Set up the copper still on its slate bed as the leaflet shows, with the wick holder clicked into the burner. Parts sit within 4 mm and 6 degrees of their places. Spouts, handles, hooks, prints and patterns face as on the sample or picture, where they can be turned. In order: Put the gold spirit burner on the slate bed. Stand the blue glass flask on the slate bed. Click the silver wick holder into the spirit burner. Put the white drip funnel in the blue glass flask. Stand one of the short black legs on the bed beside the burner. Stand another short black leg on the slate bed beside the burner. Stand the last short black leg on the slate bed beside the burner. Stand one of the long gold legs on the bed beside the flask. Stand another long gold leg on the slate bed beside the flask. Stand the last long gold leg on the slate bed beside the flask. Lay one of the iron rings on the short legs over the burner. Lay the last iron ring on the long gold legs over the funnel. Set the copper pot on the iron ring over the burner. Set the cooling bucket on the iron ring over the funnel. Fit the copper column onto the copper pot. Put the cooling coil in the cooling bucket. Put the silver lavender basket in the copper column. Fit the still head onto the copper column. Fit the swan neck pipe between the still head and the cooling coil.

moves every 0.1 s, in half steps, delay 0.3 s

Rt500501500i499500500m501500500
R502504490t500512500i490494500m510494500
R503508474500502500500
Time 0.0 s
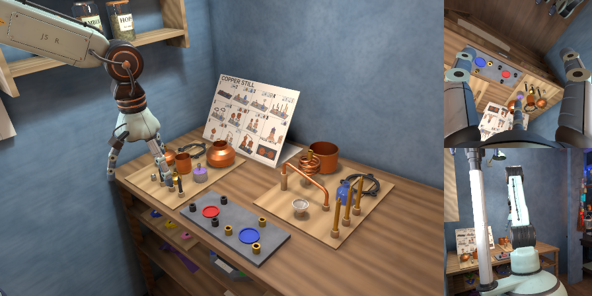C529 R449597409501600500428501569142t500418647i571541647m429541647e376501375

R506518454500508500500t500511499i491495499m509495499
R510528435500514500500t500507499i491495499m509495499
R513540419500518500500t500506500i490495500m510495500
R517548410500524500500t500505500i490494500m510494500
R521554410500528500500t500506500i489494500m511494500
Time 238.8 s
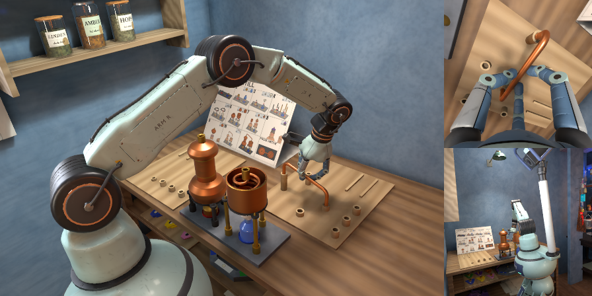C529 R554644460479596517571502570022t500490647i520514647m480514647e498541418

R500484500
R500466500
R498444500
R494426497
R481414490
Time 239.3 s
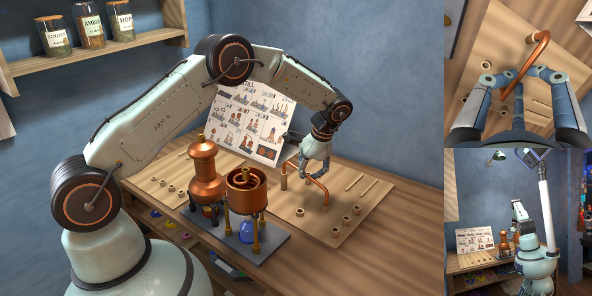C529 R554642460480596517571502570022t500491647i520514647m480514647e498541417

R468408486502498500500
R449416478
R434428471
R425438466
R421442465500498502500
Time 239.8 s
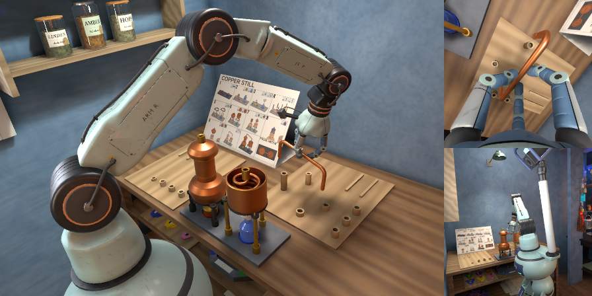C529 R549621457480596518571501571022t500491647i520514647m480514647e490528414

R421442467
R422440469
R422436471
R424436472499498504500
R424436472
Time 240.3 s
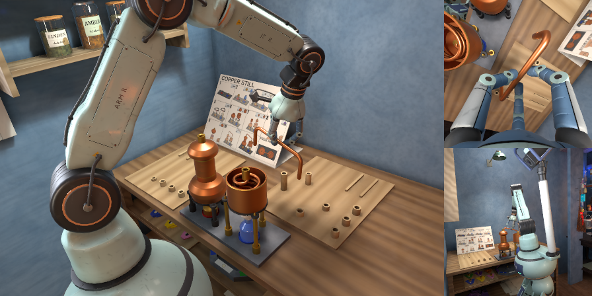C529 R528605448480596519570501571022t500492647i520514647m480514647e471509406

R424442470
R425448468
R427456468
R436466472500498502500
R448478476
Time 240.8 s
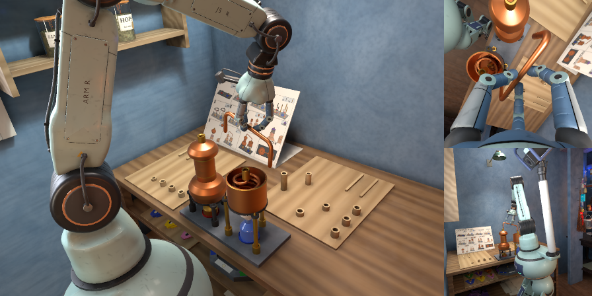C529 R508588440479596519570502572022t500492647i520514647m480514647e449498397

R464494483
R479504490
R491504496
hold
hold
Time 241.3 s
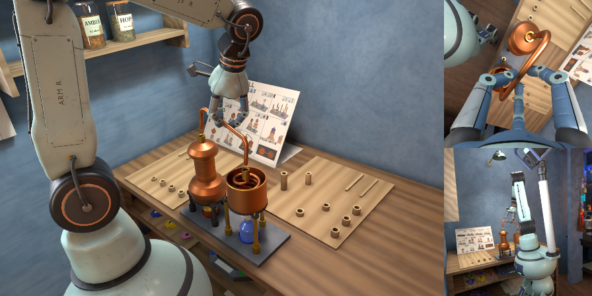C529 R493582434478596518569502572022t500492647i520514647m480514647e433494389

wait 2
R500504500501500496500
R498506498501502492500
R496506497504502491500
R494508497504502491500
R496506497503502493500
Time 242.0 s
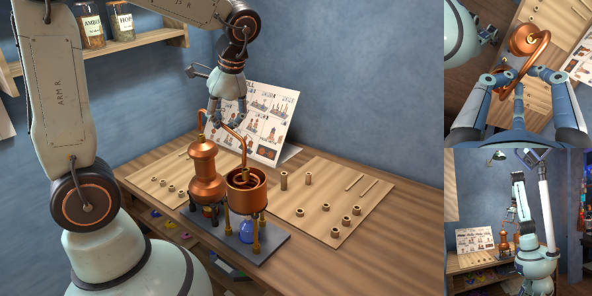C529 R493583434479596518569502572022t500492647i520514647m480514647e432494389

R498504500
R500502500500500498500
R500500500500500498500
hold
hold
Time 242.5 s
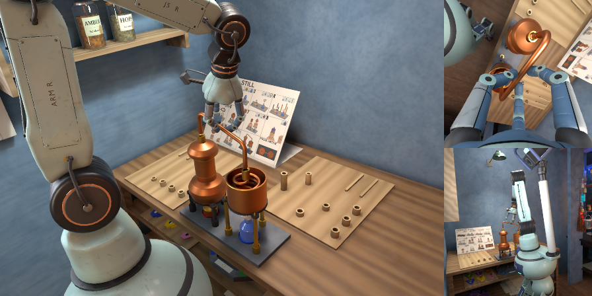C529 R492585433485597521570495571022t500492647i520514647m480514647e427493387

hold
hold
R498504500502500500500
R498508500
R500508500
R500508500
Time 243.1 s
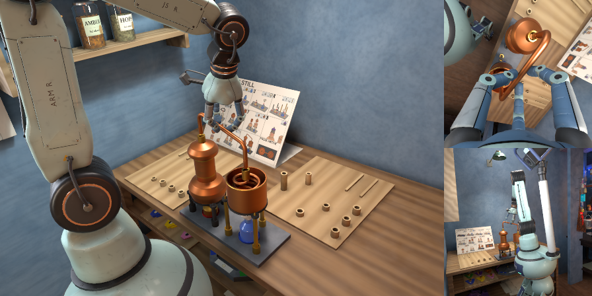C529 R492585433486597522570494571022t500492647i520514647m480514647e427493386

R500508500
R500508500
R500506500
hold
hold
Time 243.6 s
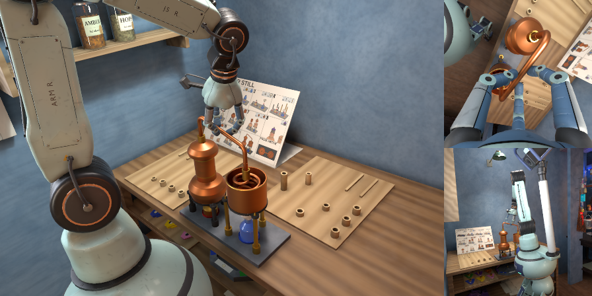C529 R492587433486596522570493571022t500492647i520514647m480514647e428493387

R500504500
R500506500
R502508498
R502508498
hold
hold
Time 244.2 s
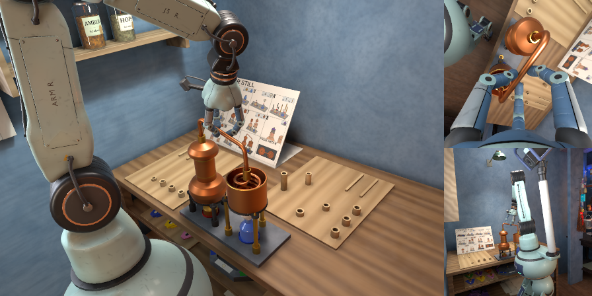C529 R492588433486596522570494571022t500492646i520514647m480514647e428493387

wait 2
Rt500497499i503502499m497502499
hold
Rt500497499
Rt500496499i505502500m496501500
Rt500496501i503501501m495502501
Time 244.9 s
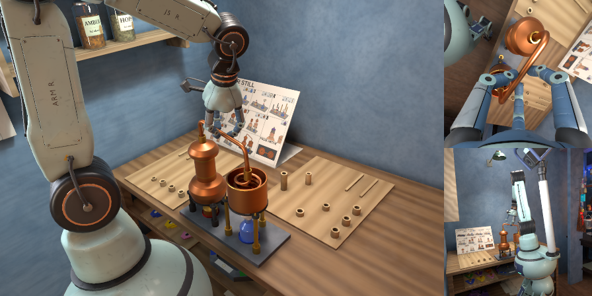C529 R492589433486596522570493571023t500491646i521515647m480514647e428493387

Rt500498501m496502501
Rt500499501i501500500m497501500
Ri501499500m498500500
Rt500499501i502499500m499499500
Rm499499500
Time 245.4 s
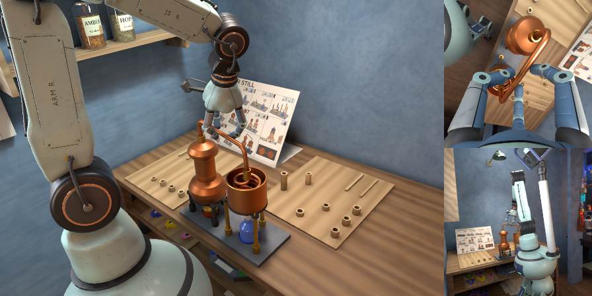C529 R492589433486596522570494571035t500486646i526517647m474517647e428493387

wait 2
R500490498
R503480496
R502478498
R500480500
R500488502
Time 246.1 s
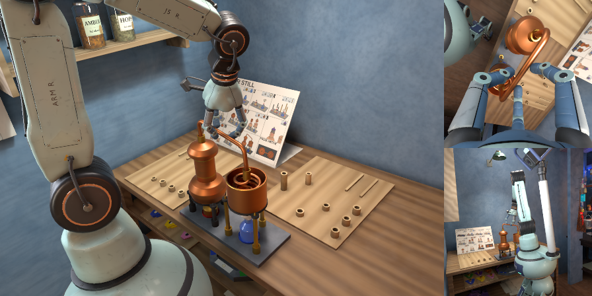C529 R492588433486596522570494571037t500485647i527516647m472516647e428493387

hold
R500500500
hold
Rt500509499i491495500m509495500
Ri489493500m511494500
hold
Rt500503499
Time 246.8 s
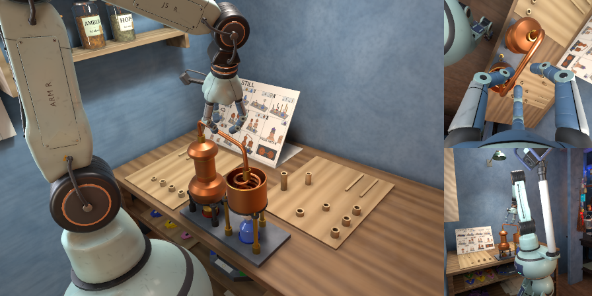C529 R492585433486596522570494571037t500485647i527516647m472516647e427493386

hold
hold
hold
hold
hold
hold
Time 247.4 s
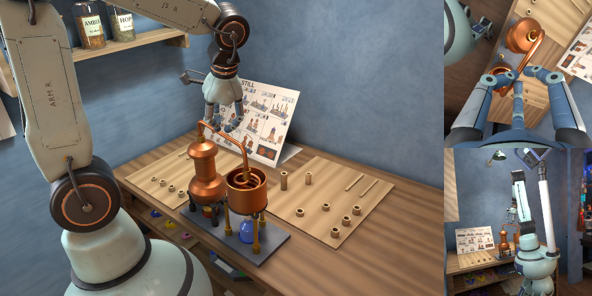C529 R492585433486596522570494571013t500494645i516509647m483510647e427493386

R500502500
R498506502
R498508502
R500510500
R502510498m500499500
R503510496
R503510496500502500500
R500512498t500499501i500499499
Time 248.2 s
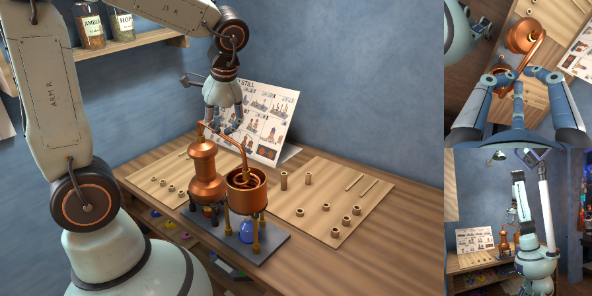C529 R492587433486596522570494571013t500494645i516510647m483510647e427493386

R500514500t500498502i500498499
R500514500t500497502i500497498m499498499
R500512500t500496502i500496499m499497499
Rt500495503i500495500m499496499
hold
